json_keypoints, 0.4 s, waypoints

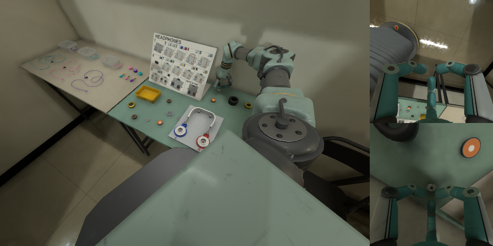R 426 -665 33, 0 0 -100, 85 52 0, 19, tips 0 -19 131, 14 8 129, -14 8 129. L 315 369 199, 0 0 -100, 42 91 0, 22, tips 0 19 133, 17 -10 132, -17 -9 133. Base. Head -41 55. Camera 78 -48 583, 42 -37 -82, -66 -75 0
{"right": {"points": [426.7, -665.1, 152.7, 409.9, -675.3, 32.7, 442.9, -655.2, 32.6], "thumb": [0.0, -19.4, 130.6], "index": [13.8, 8.0, 129.3], "middle": [-14.3, 8.3, 129.0]}, "left": {"points": [314.8, 368.8, 319.4, 323.6, 387.9, 199.3, 305.6, 349.7, 199.4], "thumb": [0.0, 19.1, 132.6], "index": [16.7, -9.5, 132.4], "middle": [-16.7, -9.3, 132.9]}, "base": [0.0, 0.0, 0.000], "head": [-0.718, 0.967]}

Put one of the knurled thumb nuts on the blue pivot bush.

{"right": {"points": [427.3, -665.3, 125.2, 406.0, -677.9, 5.3, 447.8, -652.5, 5.2], "thumb": [0.0, -22.7, 132.8], "index": [19.6, 10.9, 132.8], "middle": [-19.9, 11.1, 132.6]}, "left": {"points": [314.3, 369.8, 319.1, 323.6, 388.6, 199.1, 305.3, 350.5, 199.1], "thumb": [0.0, 18.1, 132.7], "index": [16.8, -9.6, 132.4], "middle": [-16.4, -9.1, 132.8]}, "base": [0.0, 0.1, 0.000], "head": [-0.716, 0.967]}
